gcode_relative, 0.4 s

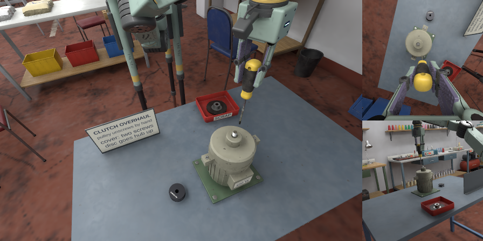R 779 126 379, 1 0 -100, -91 -42 -1, 31. Base. Camera 1074 -124 628, -66 16 -74, 32 95 -8

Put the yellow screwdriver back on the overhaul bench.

G91 G1 X-50.3 Y-91.1 Z-28.8 A0.1 B0.0 C17.0 S21.7
